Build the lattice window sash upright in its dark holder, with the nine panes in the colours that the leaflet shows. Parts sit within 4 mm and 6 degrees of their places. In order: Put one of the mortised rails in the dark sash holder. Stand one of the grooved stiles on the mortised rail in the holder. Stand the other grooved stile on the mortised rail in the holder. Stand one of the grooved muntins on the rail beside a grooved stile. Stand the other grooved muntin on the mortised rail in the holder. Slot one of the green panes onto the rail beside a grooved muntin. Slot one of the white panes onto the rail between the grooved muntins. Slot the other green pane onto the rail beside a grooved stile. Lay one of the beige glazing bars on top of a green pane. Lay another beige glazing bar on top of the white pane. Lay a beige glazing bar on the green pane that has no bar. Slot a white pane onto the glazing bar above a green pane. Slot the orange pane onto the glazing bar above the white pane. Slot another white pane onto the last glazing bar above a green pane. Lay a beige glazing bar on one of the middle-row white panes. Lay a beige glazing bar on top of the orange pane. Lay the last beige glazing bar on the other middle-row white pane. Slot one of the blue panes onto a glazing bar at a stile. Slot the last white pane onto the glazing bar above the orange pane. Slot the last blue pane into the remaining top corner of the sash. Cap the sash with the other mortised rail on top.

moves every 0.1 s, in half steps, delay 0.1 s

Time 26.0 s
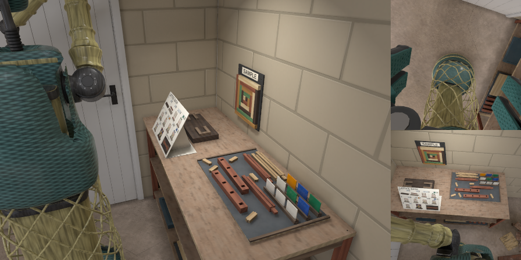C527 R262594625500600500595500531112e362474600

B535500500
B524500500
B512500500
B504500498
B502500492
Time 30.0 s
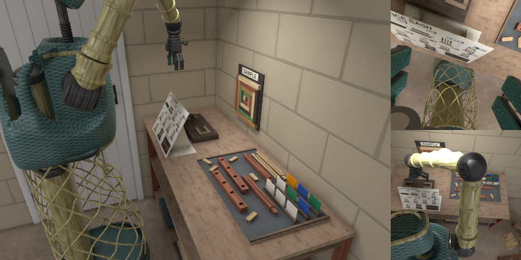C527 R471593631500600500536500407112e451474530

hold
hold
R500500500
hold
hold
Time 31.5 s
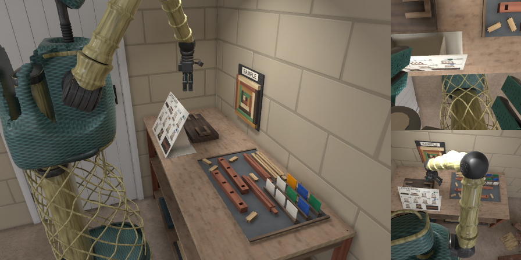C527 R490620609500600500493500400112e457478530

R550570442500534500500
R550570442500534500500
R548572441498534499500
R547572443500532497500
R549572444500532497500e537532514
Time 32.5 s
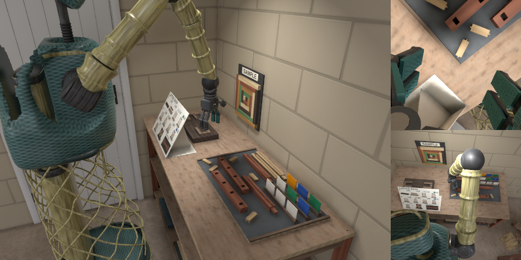C527 R518661577499600501433500426070e478497536

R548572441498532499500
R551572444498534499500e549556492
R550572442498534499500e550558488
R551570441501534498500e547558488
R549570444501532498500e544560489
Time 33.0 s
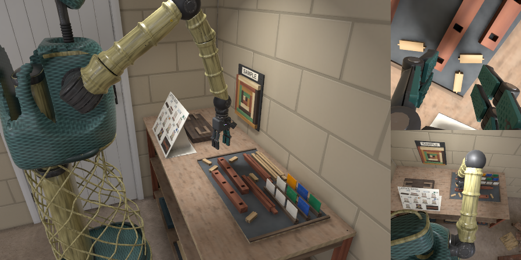C527 R532681561499600500413500451058e492513534

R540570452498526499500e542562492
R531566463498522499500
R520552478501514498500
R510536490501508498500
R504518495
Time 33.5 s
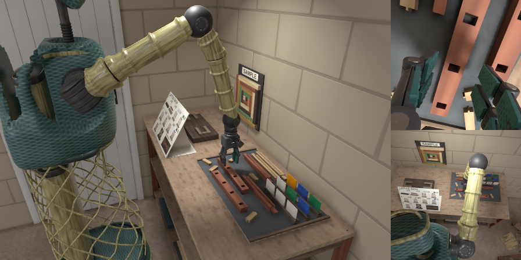C527 R540697552499600500405500468058e501527531

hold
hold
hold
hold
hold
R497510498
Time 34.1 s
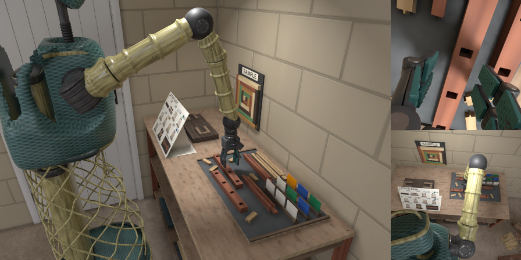C527 R540698551500600500405500468058e501527532

R492520494
R493532492
R495538494
R495538496
R500534500
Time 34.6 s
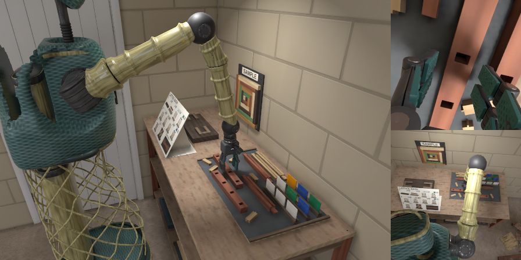C527 R538706550500600500405500468058e504534533

R499526502
R497516500
R500506500
hold
hold
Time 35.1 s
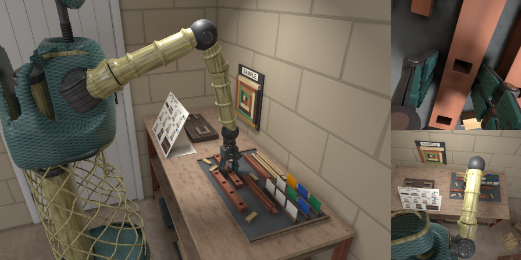C527 R538711550500600500405500468058e506538534

R499500502498500499460
R499500502498498499460
R499500502500500500460
R500500500500500500461
R501500498500500500500
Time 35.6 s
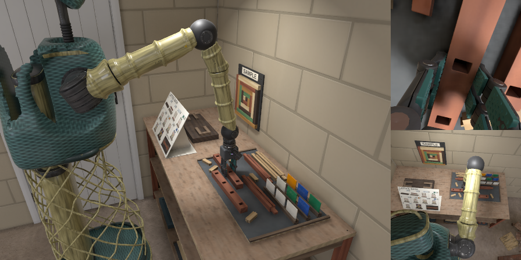C527 R538711550500600500405500467036e505538535

hold
hold
R499480502
R498460503
R496444512
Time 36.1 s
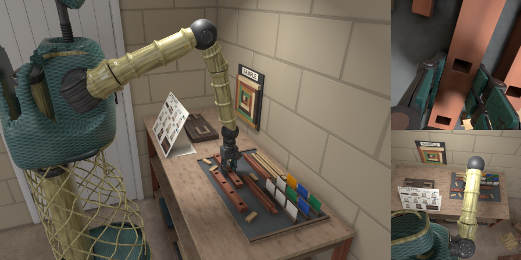C527 R538708550500600500406500467036e504534534

R490436525
R485448549e474458520
R479468570e475476542
R475482587e474488563
R470490601
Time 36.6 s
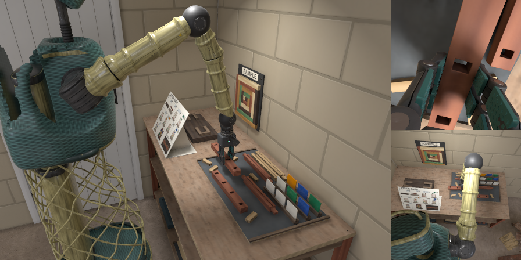C527 R534696562500600500405500467036e497525544

R469492602
R467492604
R469494602
R469494602
R470494601e467506558
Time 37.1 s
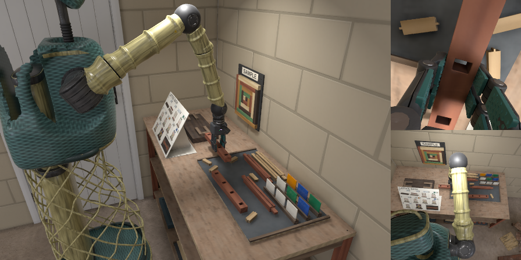C527 R526694591500600499405500467036e486526566

R469492602e467508555
R470492604e465510559
R469492602
R467494604
R467494604e477518540
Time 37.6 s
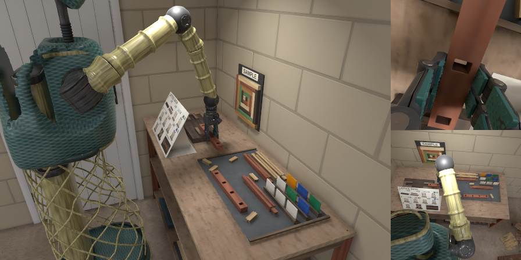C527 R517692620500600499405500467036e475529583

R470494601e495520519
R470494601e503524512
R470494601e509530512
R469494602e513534510
R469492602e510538513
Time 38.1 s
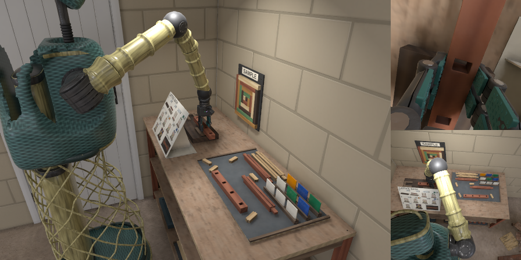C527 R508691648500600499406500467036e475536588

R469494602e507544518
R469494602e503548522
R469494602e503554522
R470494601e508562519
R472498595e509568517
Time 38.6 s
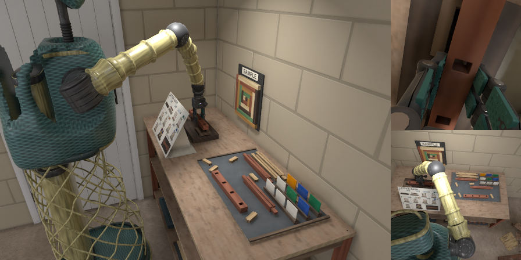C527 R499690677500600499406500467036e476551594

R477506578e505568519
R481518561e505568516
R486520537e507552508
R495520516e506534502
R499510504e504516501
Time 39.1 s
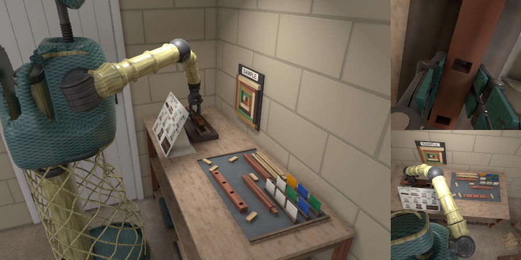C527 R494693694500600499405500467036e478567597

hold
hold
R498500499
hold
R499502502
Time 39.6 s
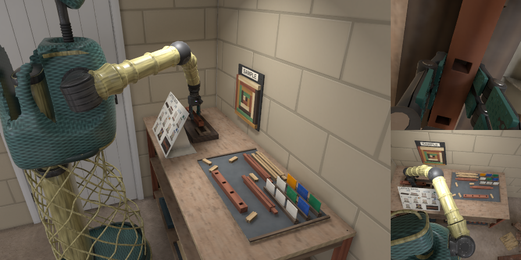C527 R494694694500600500406500467036e478567597

R499506504500502500500
R499512507e503520500
R501518506e508528496
R500520503e506526499
R502518501e506524499
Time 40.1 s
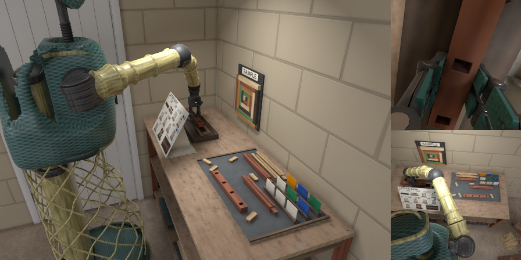C527 R494698695500600499405500468036e479573598

R500512500e505516496
R498510499
R498508499
hold
hold
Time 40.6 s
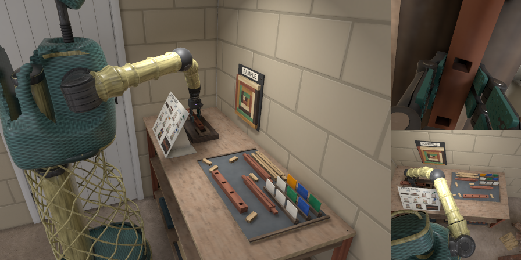C527 R494700696500600501405500468036e480575597

hold
R498506499
R498510499
R498512499
R498518499
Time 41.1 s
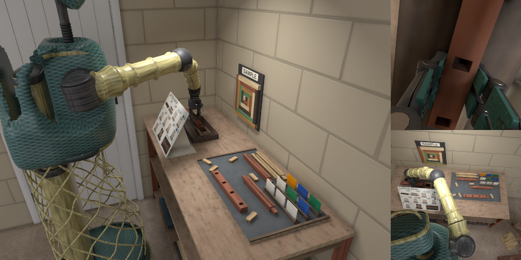C527 R494701696500600501405500468036e479576597

R498520499
R498522499
hold
hold
R498514499
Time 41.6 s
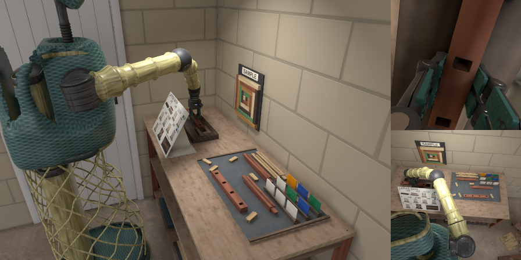C527 R494701696500600500405501468036e479576597

R498502499
R500486497
R499468494
R504462485497500500500e509472489
R508472473496500499500e512474484
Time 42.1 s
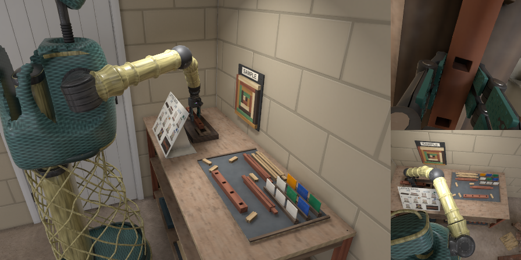C527 R495696694501600499405500468036e480571596

R513488460494500498500e515476481
R517498452494500498500
R513500460494500498500
R508496473496500499500
R503498487497500500500
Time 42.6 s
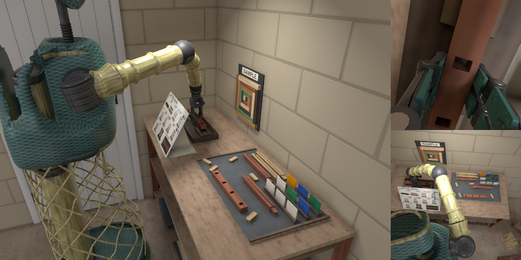C527 R498694684502600494405500468036e483565592

hold
hold
hold
R501506498
R501514498
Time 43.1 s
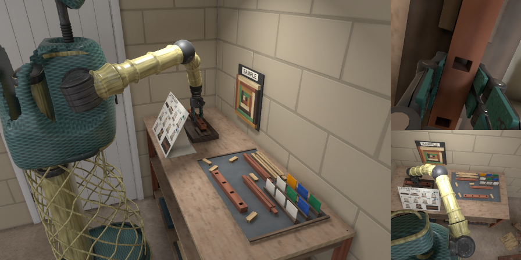C527 R499695683502600494405500468036e483565592

R500520500
R500522500
R500518500
R500512500
hold
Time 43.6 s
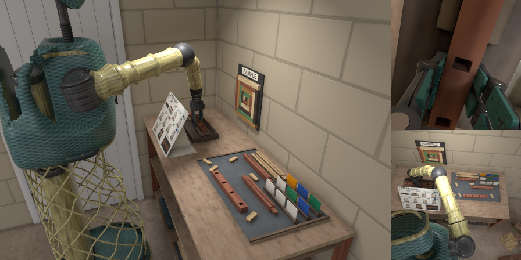C527 R499700683502600493405500468036e482569593

hold
R500498500
hold
R500500500
R500502500
R500506500
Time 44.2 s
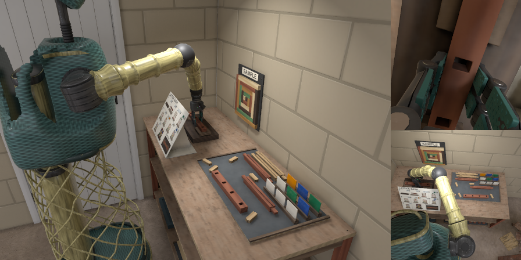C527 R499701683502600494405500468036e482570593

R500510500e503512500
R500512500e504514498
R500508500
R500504500
hold
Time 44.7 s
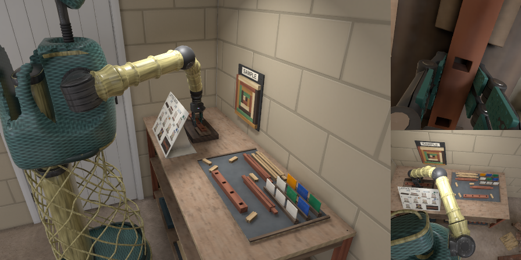C527 R499703683502600494405500468036e483572593

hold
R500506500500500500514
hold
hold
hold
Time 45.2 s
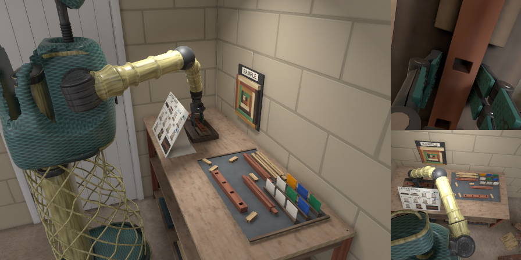C527 R499704683502600494405500468050e483572593

hold
hold
R501482496498500499500
R503464487
R510450470496500499500
R519450449491500498500e512448474
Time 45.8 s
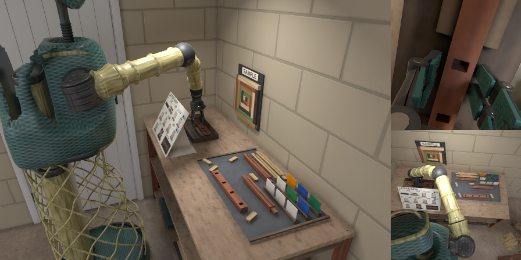C527 R500697680503600492405500468050e483565591

R531460428488500496500e518448463
R535476413485500496500e517454465
R536484404482500497500e514458465
R539486401482500494500e513462467
R539486401482500494500e513466467
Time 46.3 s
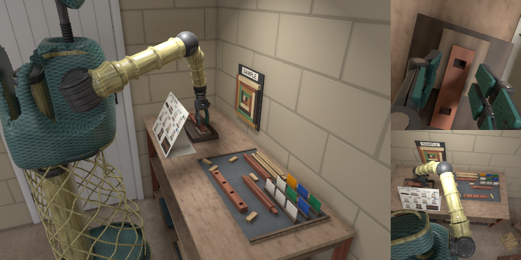C527 R509690656508598479405501467050e488552581

R539488401481498495500e512468469
R540488402482498497500e508468473
R539492401484500495500e509472472
R539492401482500494500e509476472
R537492400482500494500e507478475
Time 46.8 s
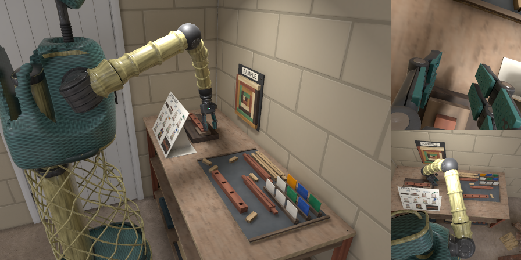C527 R520687629513593465406500467050e491544573

R540494399482500494500e506480476
R539496401482500494500e506484479
R539496401481500495500e508488481
R540494399482500494500e506486479
R540496399482500494500e505490484
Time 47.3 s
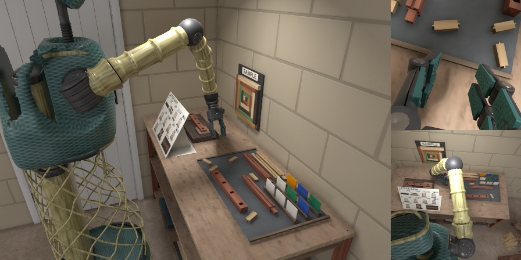C527 R531686602518585451406500466050e493539566

R539498401482498494489e505492484
R538500403484498495500e507496485
R539502401484500495500e508500486
R539504401482500494500e510506487
R539506401482498494500e509508489
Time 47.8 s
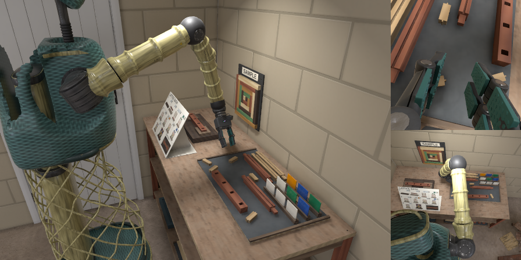C527 R542686574523575438406500466039e495538561

R538506403482500494500e510512490
R538508403482500494500e511516493
R538510403485498493500e512518491
R537512407485498493500e513522490
R531518421486500495500e514530495
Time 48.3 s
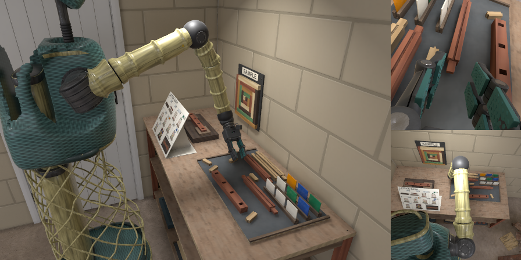C527 R553688547527564428406500465039e499542557

R523528437488500496500e513534500
R516528459
R509524479496498499500
R503512492
R500502500498500499500
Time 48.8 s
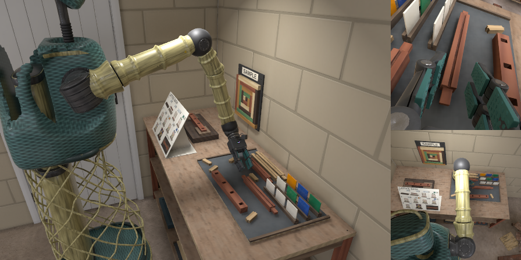C527 R557695537528559424406499465039e501549557

R499500502
hold
R500502497500500500503
R504508488
R508516476
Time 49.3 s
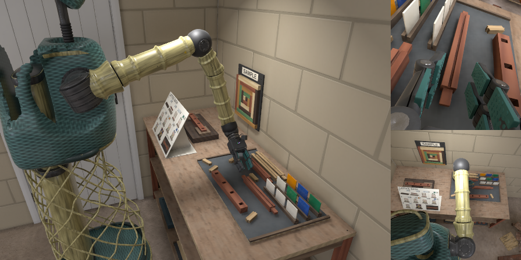C527 R558696536528559424406500465042e502550558

R511526466e513520483
R513534464e516526479
R510538477
R503538492
R499530502
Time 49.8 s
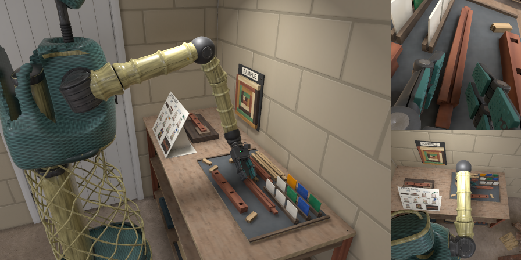C527 R560706529528559424406500465042e505558555

R499522502
R500510500
hold
R497500500501500498460
R499500502500500500460
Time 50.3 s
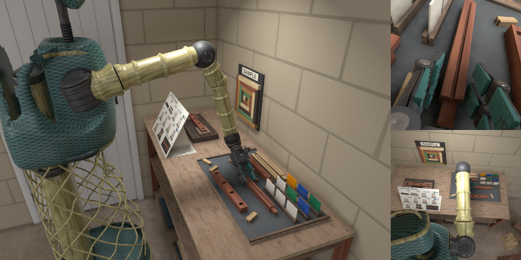C527 R560708529529559424406500465042e505561556

R500498500500500500460
R500500500500500500472
hold
hold
R500480500e499480492
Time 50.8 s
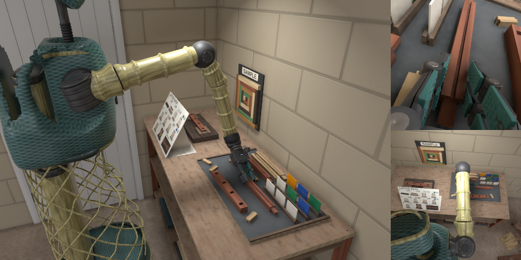C527 R560708529528559424406500465028e505561556

R499458502e494456488
R495432504502496501500e487434490
R488416506502492504500e478414493
R480408512505486506500e469400491
R469410517507478508500e463394486
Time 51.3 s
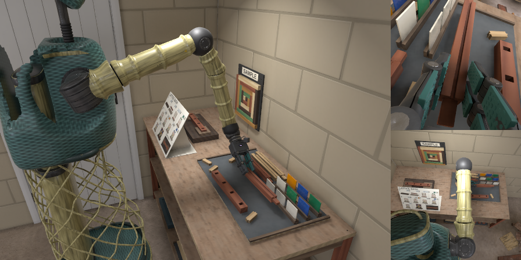C527 R558690531532562428409499458028e501541553

R464410520510472510500e456388481
R459412524510470513500e451388475
R458412525510468513500e449390465
R457412522510468513500e445394457
R459410524510468513500e440396446
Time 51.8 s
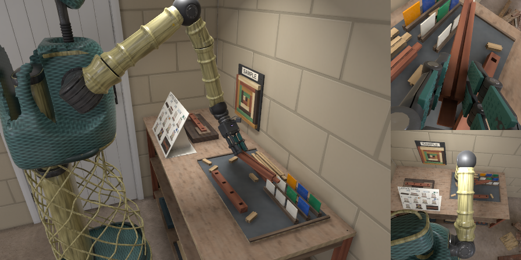C527 R546665537543573447426495433028e486510545

R459412524510468513500e439404438
R457412522512468514500e437408428
R458412525512468514500e434414421
R459414527510468513500e435424417
R461418528510468513500e439436412
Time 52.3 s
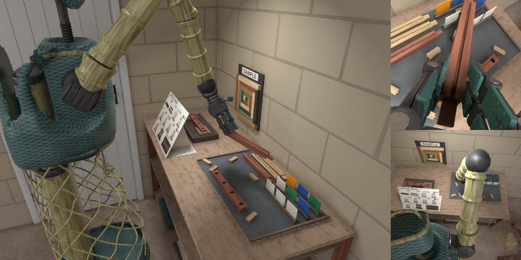C527 R534641544547583470452496412028e469485524

R462426529509468515500e446448410
R465436531506468515500e459464413
R471444538503468515500e474480416
R472452542501468516500e488494417
R476462544499468517500
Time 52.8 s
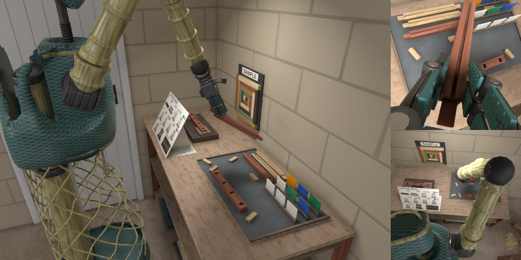C527 R525624553540591488482495402028e459476500

R477470546497468518500
R479476550497468518500
R480482552497466518500e532528462
R481484554495466516500e536530470
R482484552495468516500e538530481
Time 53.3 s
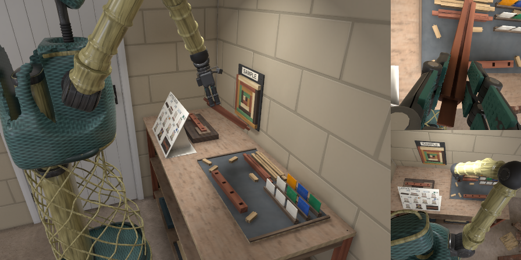C527 R518617567527596495515491402028e465481488

R481484551494468518500e537530488
R480482552494468518500e535530494
R478484551494468518500e534530501
R478484551495468516500e534528509
R480482552495466516500
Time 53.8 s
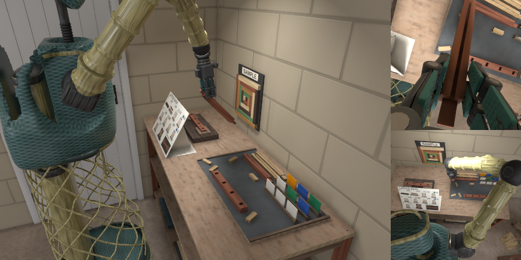C527 R512613580512599495546490412028e474489488

R480482552495466516500
R480484552494468518500
R481486551494468518500e532528530
R481490554493468515500e532528540
R484494556492468514500e528526552
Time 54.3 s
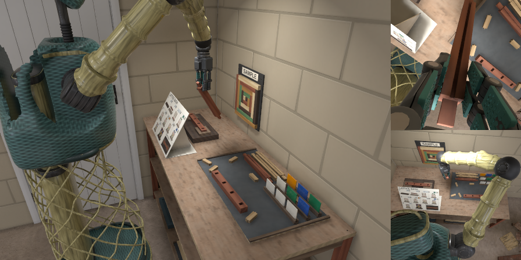C527 R507609595498599490573495432028e483496496

R486500560490468513500e525526565
R488506564490468510500e522526576
R493514568487468507500e520526589
R497520569485468506500e516530596
R499526573485468503500e510532601
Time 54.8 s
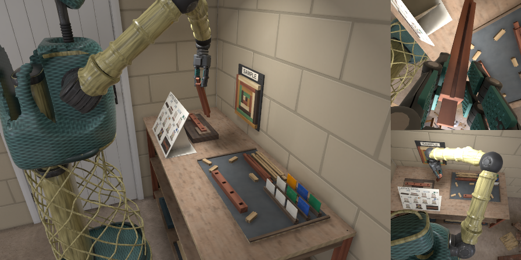C527 R504611613493597476591496458028e489504519

R500530576486468502500e506534606
R502532575484466501500e502538608
R502534575483466502500
R501536577483468502500
R504534576484468501500
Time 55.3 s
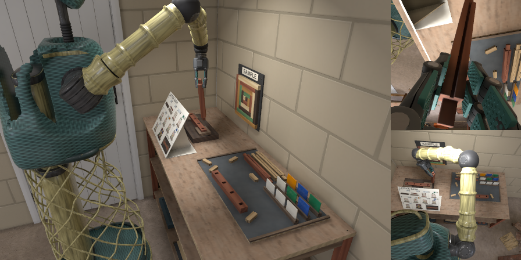C527 R505620634500591459599495490028e488516550

R502532575484466501500e483550601
R502534575484466501500e480556598
R502534575484466501500e475558597
R504534574484468501500e471556589
R503538561487474500500e474554576
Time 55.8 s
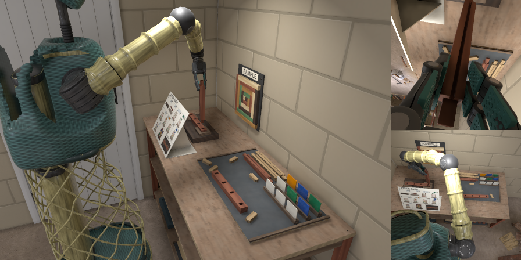C527 R506630655513584447598499522028e482531577

R503542545490480500500e479548560
R503536525494486498500e487534536
R501526511498492499500
R500514503
hold
